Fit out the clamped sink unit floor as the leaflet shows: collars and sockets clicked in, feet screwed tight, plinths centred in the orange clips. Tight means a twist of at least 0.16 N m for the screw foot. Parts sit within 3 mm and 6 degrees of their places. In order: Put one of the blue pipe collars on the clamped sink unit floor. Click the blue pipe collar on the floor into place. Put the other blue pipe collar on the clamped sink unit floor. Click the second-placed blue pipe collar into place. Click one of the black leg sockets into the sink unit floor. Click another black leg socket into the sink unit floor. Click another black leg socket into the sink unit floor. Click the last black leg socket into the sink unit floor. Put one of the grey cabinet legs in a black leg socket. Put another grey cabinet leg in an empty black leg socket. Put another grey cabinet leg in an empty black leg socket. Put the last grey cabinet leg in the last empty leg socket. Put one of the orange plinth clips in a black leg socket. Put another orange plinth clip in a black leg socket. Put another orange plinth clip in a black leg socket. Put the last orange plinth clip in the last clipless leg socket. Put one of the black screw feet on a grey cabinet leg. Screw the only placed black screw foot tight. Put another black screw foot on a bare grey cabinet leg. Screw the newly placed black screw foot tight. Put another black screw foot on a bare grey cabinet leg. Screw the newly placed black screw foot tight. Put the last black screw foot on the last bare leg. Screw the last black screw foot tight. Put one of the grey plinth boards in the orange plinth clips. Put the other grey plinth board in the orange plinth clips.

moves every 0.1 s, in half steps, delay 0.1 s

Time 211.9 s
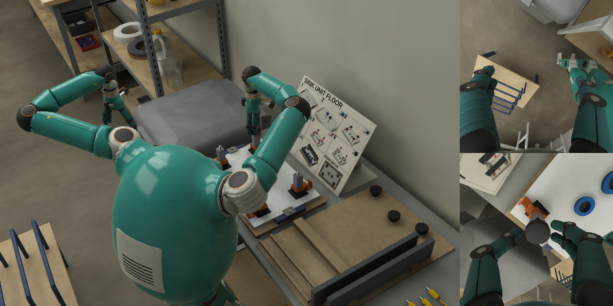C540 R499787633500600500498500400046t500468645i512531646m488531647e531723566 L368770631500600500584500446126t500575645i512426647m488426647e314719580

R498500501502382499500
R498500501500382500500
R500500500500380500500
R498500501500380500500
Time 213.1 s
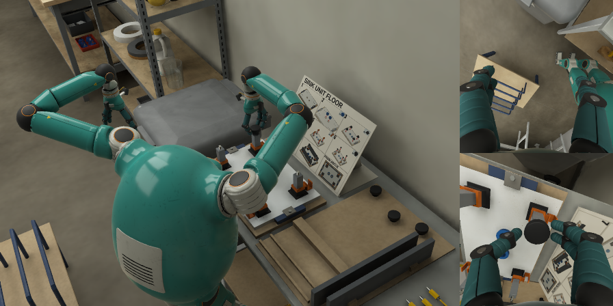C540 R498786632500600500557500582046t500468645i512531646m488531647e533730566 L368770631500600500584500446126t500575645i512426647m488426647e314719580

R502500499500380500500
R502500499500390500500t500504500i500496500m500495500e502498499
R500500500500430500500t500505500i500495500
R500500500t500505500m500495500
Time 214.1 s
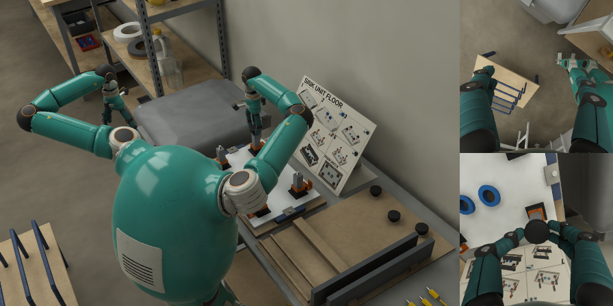C540 R498786632500600500474500596035t500474645i512525647m488526647e533731566 L368770631500600500584500446126t500575645i512426647m488426647e314719580

R500500500500548500500i500489497m500488497
R498500501500594500500t500515495i500488496m500487496
R498500501500616500500
R498500501500618500500i500488497
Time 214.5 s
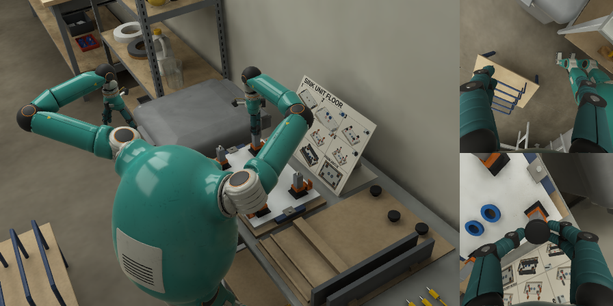C540 R498787632500600500531500595033t500475645i512525646m488525646e533730566 L368770631500600500584500446126t500575645i512426647m488426647e314719580

R499500503500618500500
R499500503500620500500
R501500502501620502500
R501500502501618502500
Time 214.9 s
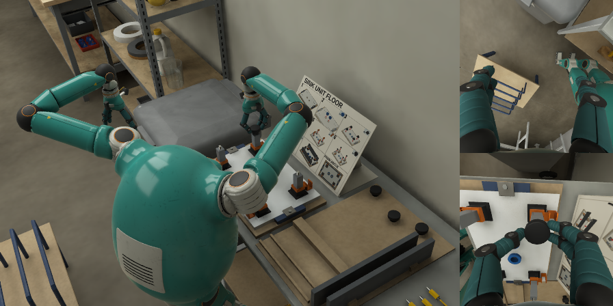C540 R498787632500600500589500546033t500475645i512525646m488525646e533729566 L368770631500600500584500446126t500575645i512426647m488426647e314719580

R501500502500618500500
R501500502500620500500
R501500502501620502500
R503500501501620502500
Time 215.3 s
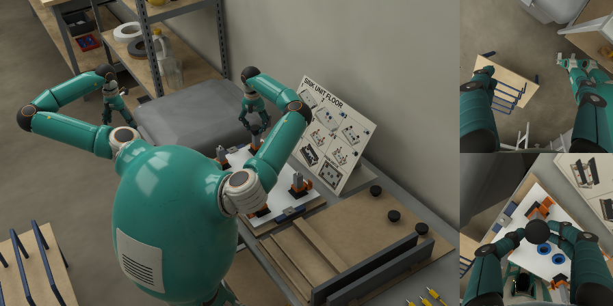C540 R498787633500600500592500460033t500475645i512525646m488525646e532727566 L368770631500600500584500446126t500575645i512426647m488426647e314719580

R502500499498620501500e496484499
R502500499498618501500
R501500502500618500500
R502500499501620502500
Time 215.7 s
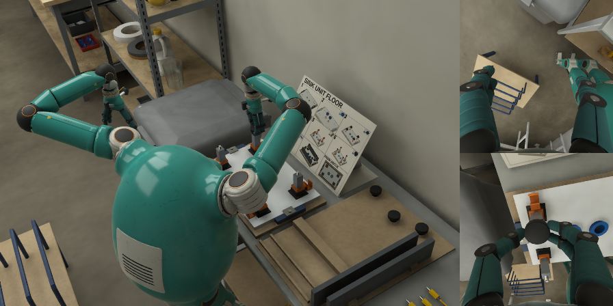C540 R498787633500600500527499404033t500475645i512525646m488525646e532725566 L368770631500600500584500446126t500575645i512426647m488426647e314719580

R502500499501620502500
R502500499500618500500
R502500499500618500500
R500500500500620500500
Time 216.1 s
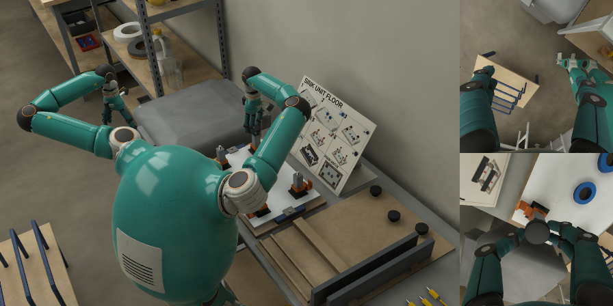C540 R499787632500600500433500426033t500475645i512525646m488525646e531722566 L368770631500600500584500446126t500575645i512426647m488426647e314719580

R502500499501620502500
R499500498501620502500
R499500498500620500500e491478497
R499500498500618500500
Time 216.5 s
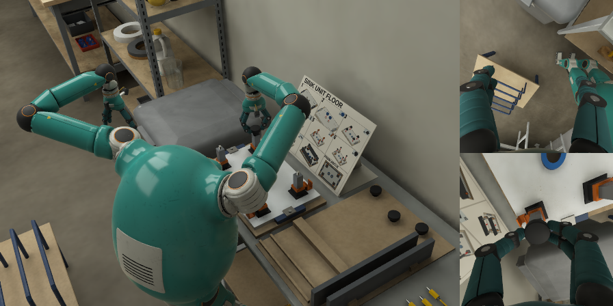C540 R499787632500600500400500495033t500475645i512525646m488525646e531720565 L368770631500600500584500446126t500575645i512426647m488426647e314719580

R499500498500618500500
R500502500499612503500t500511497i500491498m500491498
R500500500501570502500t500504499i500497499m500497499
R500500500500526500500t500499500i500501500m500501500
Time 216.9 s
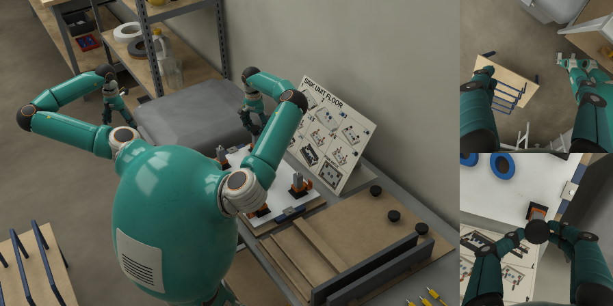C540 R499787632500600500428500569033t500474645i512525646m488525646e529716565 L368770631499600500584500446126t500575645i512426647m488426647e314719581

Rt500498500i500502500m500502500
Rt500497500i500503500m500503500
Rt500496500i500504500m500504500
Rt500496500i500504500
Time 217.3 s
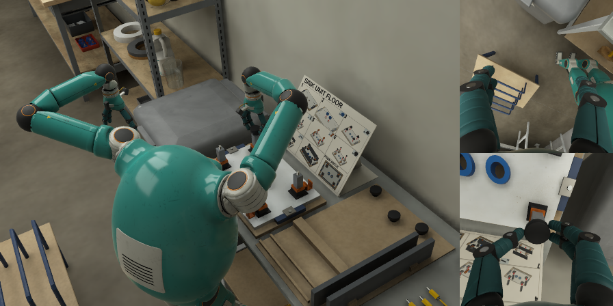C540 R499787632500600500432500573040t500471645i512528647m488529647e528715565 L368770631500600500584500446126t500575645i512426647m488426647e314719580

hold
hold
Rt500499500m500501500
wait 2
R500500500500450500500
R500500500500400500500
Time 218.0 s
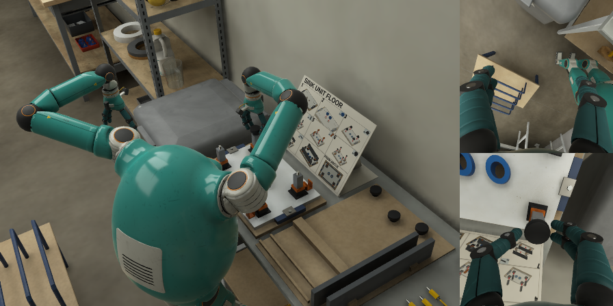C540 R499787632500600500431500573046t500468645i512531647m488531647e528715565 L368770631500600500584500446126t500575645i512426647m488426647e314719580

R503500501500382500500
R503498501502382499500
R501500502502382499500
R499500503499382498500
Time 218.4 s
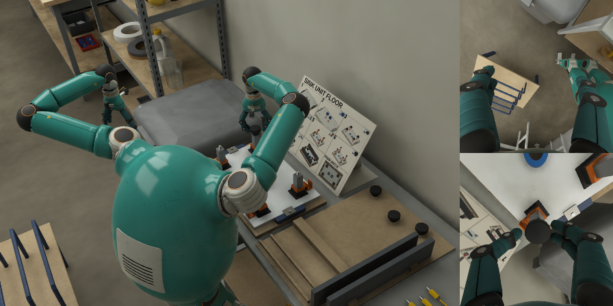C540 R499787632500600500400500501046t500468645i512531647m488531647e531719565 L368770631500600500584500446126t500575645i512426647m488426647e314719580

R499502503499380498500
R498500501499380498500
R500500500502382499500
R500500500502382499500
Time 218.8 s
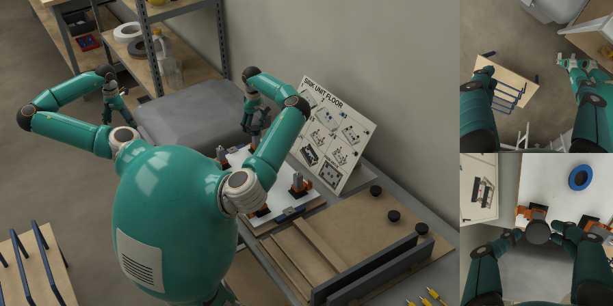C540 R499787633500600500437500423046t500468645i512531647m488531647e531722566 L368770631500600500584500446126t500575645i512426647m488426647e314719580

R498500501499380498500
R498500501499380498500
R498500501500382500500
R498500501500382500500e502504499
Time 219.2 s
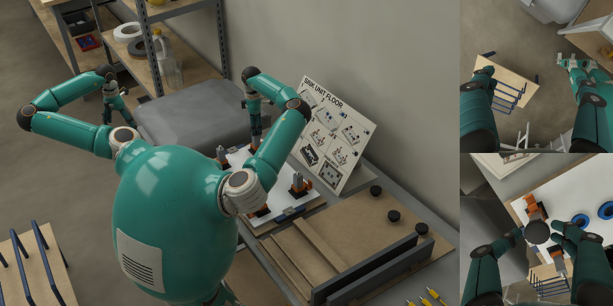C540 R499787633500600500521500402046t500468645i512531647m488531647e532725566 L368770631500600500584500446126t500575645i512426647m488426647e314719580

R498500501500380500500
R498500501502380499500
R499500498502382499500
R499500498499382498500
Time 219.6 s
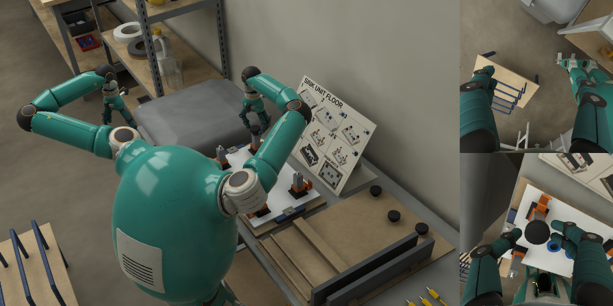C540 R498787633500600500594500465046t500468645i512531647m488531647e532728566 L368770631500600500584500446126t500575645i512426647m488426647e314719580

R499500498499382498500
R497500499500380500500
R501500497500380500500
R501502497500382500500
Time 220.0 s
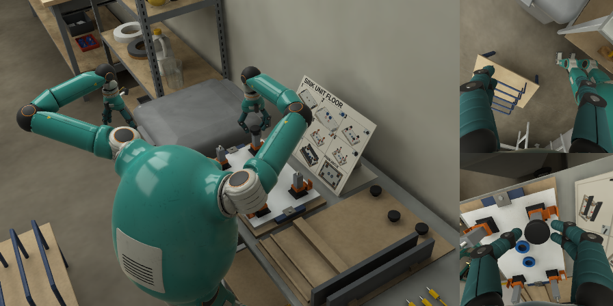C540 R498787632500600500586500551046t500468645i512531647m488531647e533730566 L368770631500600500584500446126t500575645i512426647m488426647e314719580

R500500500500382500500
R500500500502380499500
R502500499502380499500
R502500499499390498500t500504500i500496500m500496500
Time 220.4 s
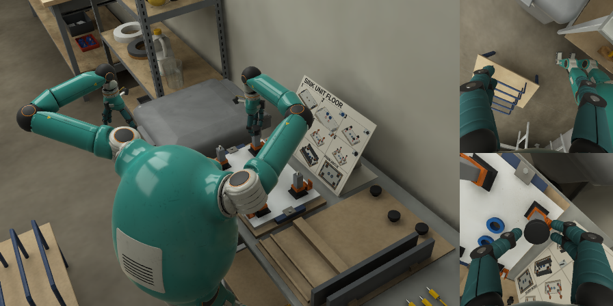C540 R498787632500600500526500597046t500468645i512531647m488531647e533731566 L368770631500600500584500446126t500575645i512426647m488426647e314719580

R502500499499432498500t500505500i500495500m500495500
R500500500500474500500i500495500m500495500
Rt500505500i500495500m500495500
Rt500505500i500495500m500495500
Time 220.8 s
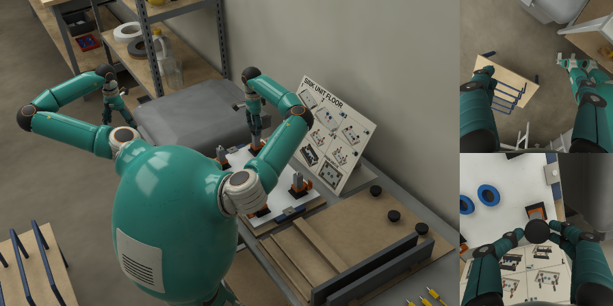C540 R499787632500600500473500596038t500472645i512527647m488527647e533732566 L368770631500600500584500446126t500575645i512426647m488426647e314719580

Rt500502500i500498500m500498500
Rt500507497i500494498m500494498
Rt500513496i500490497m500490497
R500500500500508500500t500515495i500489497m500489497
R498500501500550500500t500516495i500488497m500488497
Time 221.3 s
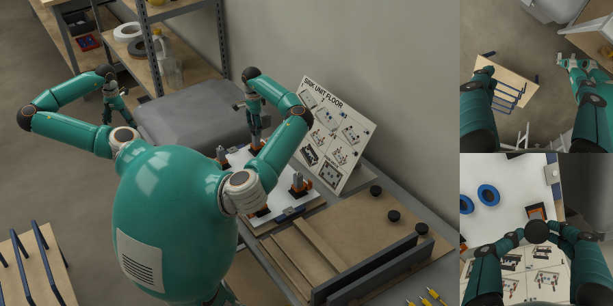C540 R499787632500600500474500596033t500474645i512525646m488525646e533732566 L368770631500600500584500446126t500575645i512426647m488426647e314719580

R498500501500594500500e497488499
R498500501500614500500
R500500500500620500500
R500500500501620502500
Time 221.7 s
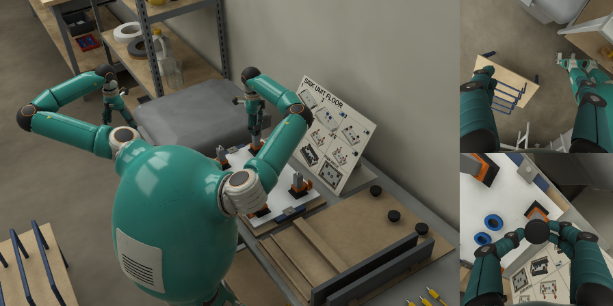C540 R498787632500600500541500591033t500474645i512525646m488524646e533730566 L368770631500600500584500446126t500575645i512426647m488426647e314719580

R499500503501620502500
R499500503501620502500
R501500502498618501500
R501500502498618501500
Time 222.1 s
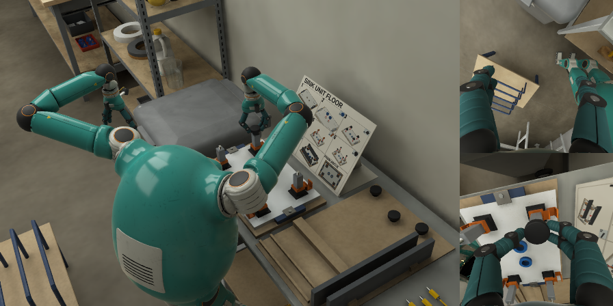C540 R498787632500600500597500525033t500474645i512525646m488524646e533729566 L368770631500600500584500446126t500575645i512426647m488426647e314719580

R501500502500620500500
R500500500501620502500
R500500500501618502500e499484498
R503500501500618500500
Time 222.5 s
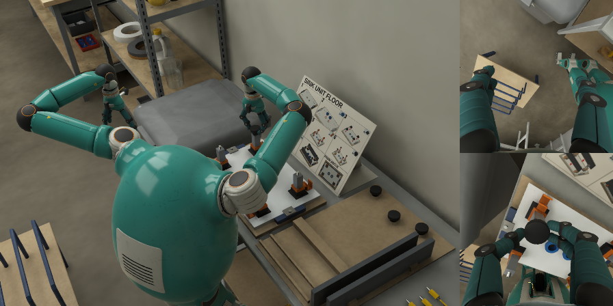C540 R498787633500600500580500441033t500474645i512525646m488524646e532728566 L368770631500600500584500446126t500575645i512426647m488426647e314719580

R503500501500620500500
R503500501501620502500
R502500499501618502500
R502500499500618500500
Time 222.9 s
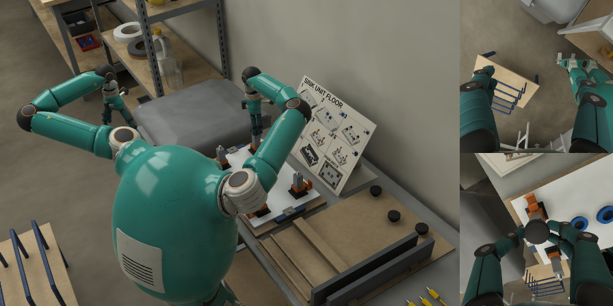C540 R499787633500600500505500400033t500474645i512525646m488524646e532725566 L368770631500600500584500446126t500575645i512426647m488426647e314719580

R502500499500620500500
R500500500500620500500
R502500499500620500500
R502500499501620502500
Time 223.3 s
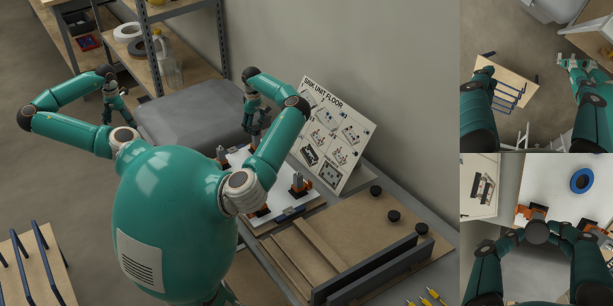C540 R499787632500600500418500442033t500474645i512525646m488524646e531721566 L368770631500600500584500446126t500575645i512426647m488426647e314719580

R502500499501618502500
R499500498500618500500
R499500498500620500500e489478499
R499500498500620500500
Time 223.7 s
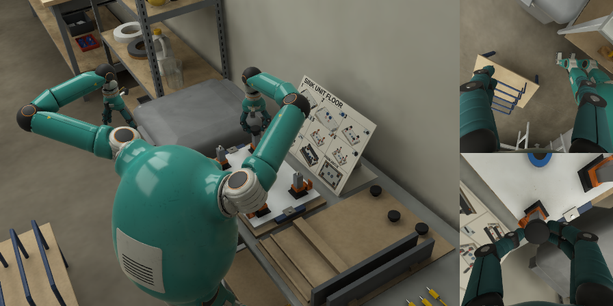C540 R499787632500600500401500516033t500474645i512525646m488524646e531719565 L368770631500600500584500446126t500575645i512426647m488426647e314719580

R500500500500610500500t500511497i500491498m500491498
R499502498498570501500t500504499i500497499m500497499
R500500500500526500500t500499500i500501500m500501500
Rt500498500i500502500m500502500
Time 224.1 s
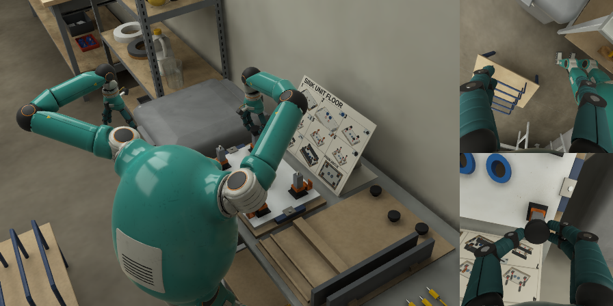C540 R499787632500600500431500573034t500474645i512525647m488525647e529716565 L368770631499600500584500446126t500575645i512426647m488426647e314719581

Rt500497500i500503500m500503500
Rt500496500i500504500m500504500
Rt500496500i500505500m500504500
Ri500503500m500503500
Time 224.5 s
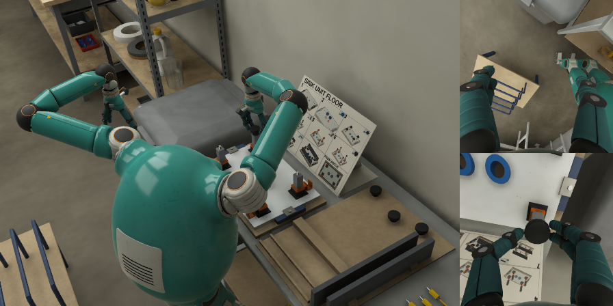C540 R499787632500600500431500573042t500470645i512529647m488529647e529716565 L368770631500600500584500446126t500575645i512426647m488426647e314719581

hold
hold
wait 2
R500500500500450500500
R501500502500400500500
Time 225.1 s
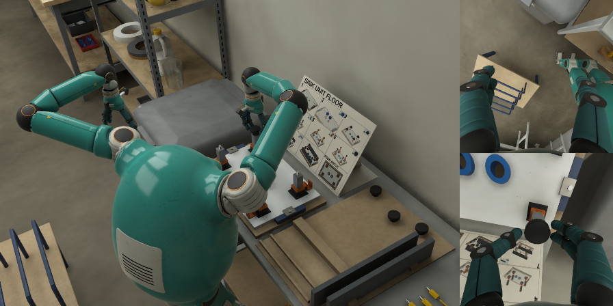C540 R499787632500600500428500569046t500468645i512531647m488531647e529716565 L368770631500600500584500446126t500575645i512426647m488426647e314719580

R503500501500384500500
R502500499500382500500
R501500502501380497500
R499500503499380498500
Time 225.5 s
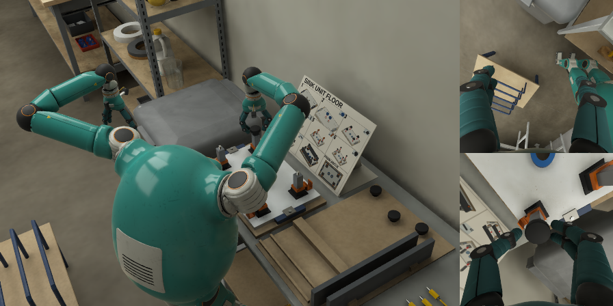C540 R499787632500600500401500490046t500468645i512531647m488531647e530719565 L368770631500600500584500446126t500575645i512426647m488426647e314719580

R499500503499382498500
R501500502500382500500
R500500500500382500500
R498500501502382499500
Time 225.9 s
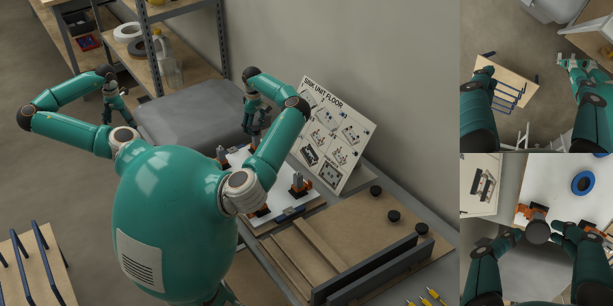C540 R499787633500600500445500416046t500468645i512531647m488531647e531723566 L368770631500600500584500446126t500575645i512426647m488426647e314719580

R498500501502380499500
R498502501499380498500
R498500501499380498500
R498500501500382500500
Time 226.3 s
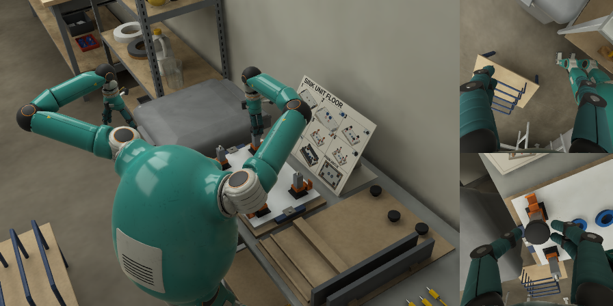C540 R498787633500600500531500405046t500468645i512531647m488531647e532726566 L368770631500600500584500446126t500575645i512426647m488426647e314719580

R497500499500382500500
R497500499502382499500e502502499
R499500498502380499500
R499500498499380498500
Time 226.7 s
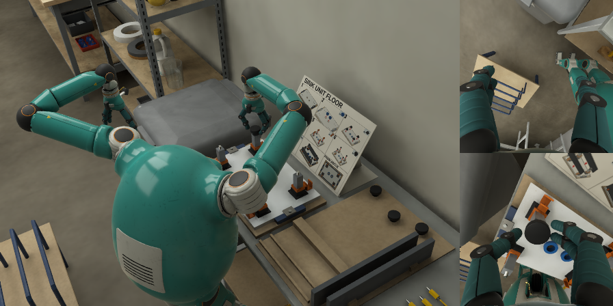C540 R498787633500600500593500464046t500468645i512531647m488531647e532727566 L368770631500600500584500446126t500575645i512426647m488426647e314719580

R499502498499382498500
R500500500500382500500
R502500499500380500500
R501500497500380500500
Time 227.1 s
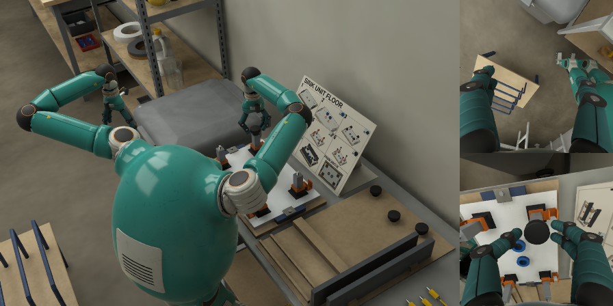C540 R498787632500600500580500560046t500468645i512531647m488531647e533730566 L368770631500600500584500446126t500575645i512426647m488426647e314719581

R499500498500382500500
R500500500502382499500
R500500500502380499500
R502500499499388498500t500504500i500496500m500496500
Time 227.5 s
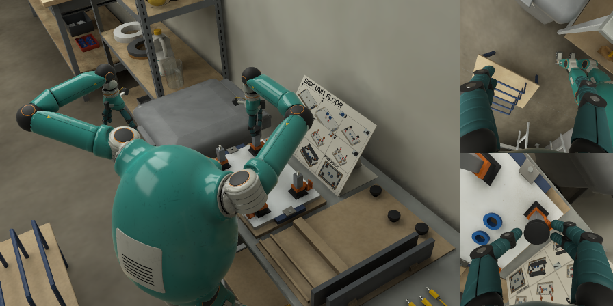C540 R498787632500600500504500600046t500468645i512531647m488531647e533731566 L368770631500600500584500446126t500575645i512426647m488426647e314719581

R502500499499430498500i500495500m500495500
Rt500505500i500495500m500495500
Rt500505500i500495500m500495500
Rt500504500i500495500m500495500
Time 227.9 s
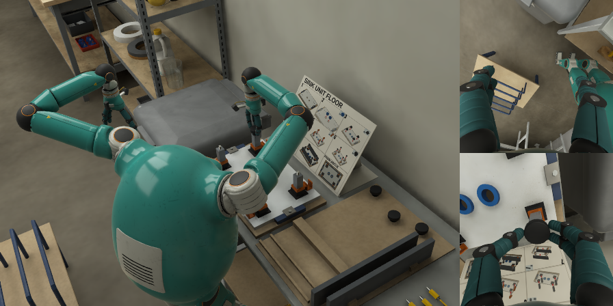C540 R498787632500600500473500596036t500473646i512526647m488526647e533732566 L368770631500600500584500446126t500575645i512426647m488426647e314719580

R500500500500500500500t500504499i500496499m500496499
Rt500515495i500489496m500489496
Rt500524491i500482494m500482494
R500500500500508500500t500525490i500482494m500482494
R500500500500546500500t500525490i500481494m500481494
R498500501500588500500
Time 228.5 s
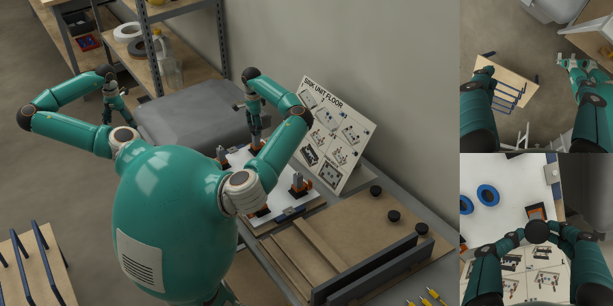C540 R498787632500600500479500598032t500475645i512524646m488524646e533732566 L368770631500600500584500446126t500575645i512426647m488426647e314719581

R498500501501608502500t500524491
R498500501501612502500
R500500500500614500500e498486501
R499500503498614501500
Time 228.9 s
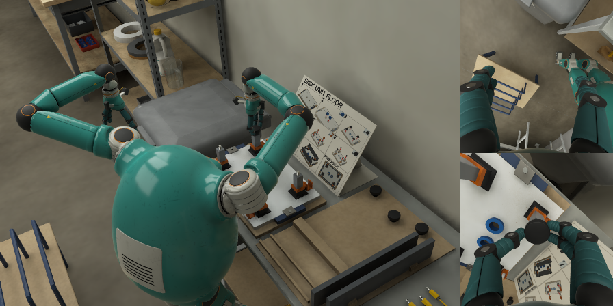C540 R498787632500600500546500589032t500475645i512524646m488524646e533731566 L368770631500600500584500446126t500575645i512426647m488426647e314719580

R499500503501612502500
R499500503501612502500
R501500502500612500500
R501500502500612500500
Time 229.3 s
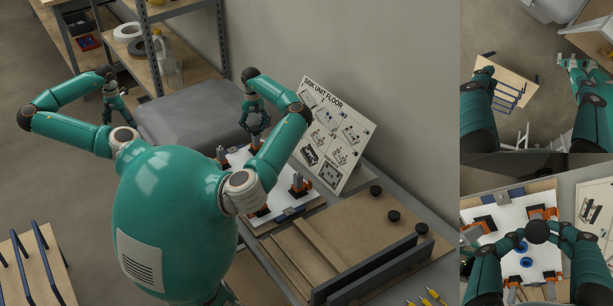C540 R498787632500600500597500524032t500475645i512524646m488524646e533729566 L368770631500600500584500446126t500575645i512426647m488426647e314719580

R501500502501612502500
R503500501501612502500
R503500501500612500500
R500500500500614500500
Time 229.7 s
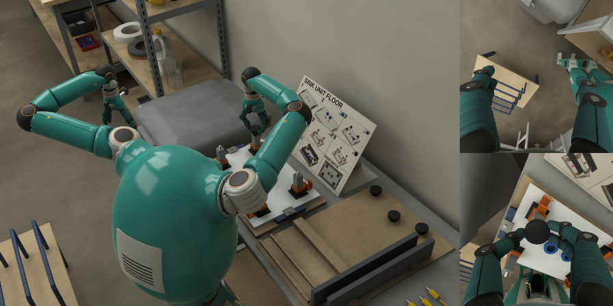C540 R498787633500600500583500444032t500475645i512524646m488524646e532728566 L368770631500600500584500446126t500575645i512426647m488426647e314719580

R500500500501614502500
R503500501501612502500e499484498
R503500501501612502500
R502500499500612500500
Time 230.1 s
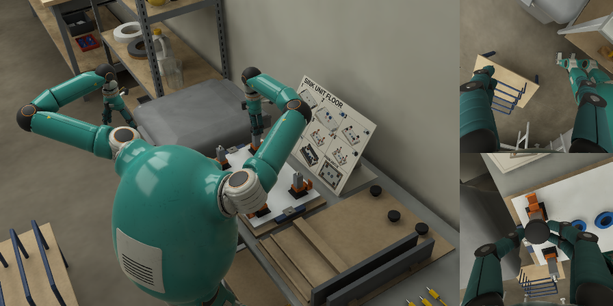C540 R499787633500600500513500401032t500475645i512524646m488524646e532725566 L368770631500600500584500446126t500575645i512426647m488426647e314719580

R502500499500612500500
R502500499500612500500
R502500499500614500500
R502500499500606500500
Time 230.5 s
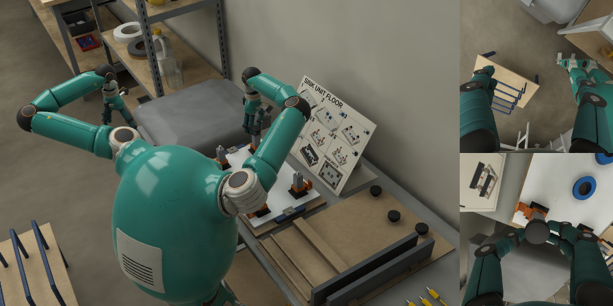C540 R499787632500600500435500424032t500475645i512524646m488524646e531723566 L368770631500600500584500446126t500575645i512426647m488426647e314719580

R502500499501566502500
hold
hold
hold
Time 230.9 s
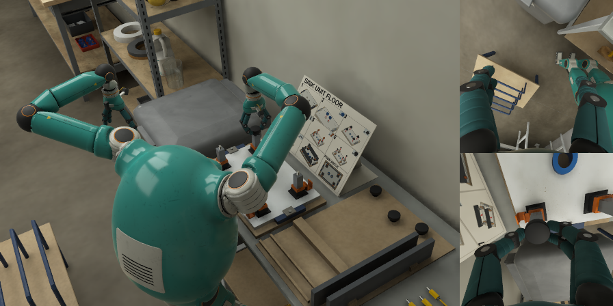C540 R499787632499600500406499465032t500475645i512524646m488524646e531721565 L368770631500600500584500446126t500575645i512426647m488426647e314719580

R500500500499524498500
R500500500499544498500
R500500500502532499500
R500500500502512499500
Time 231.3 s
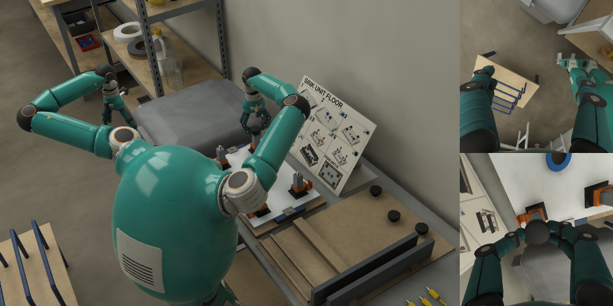C540 R499787632500600499402500480032t500475645i512524646m488524646e531721566 L368770631500600500584500446126t500575645i512426647m488426647e314719580

hold
hold
R500500500500516500500t500523491i500482494m500481494
R500500500500528500500
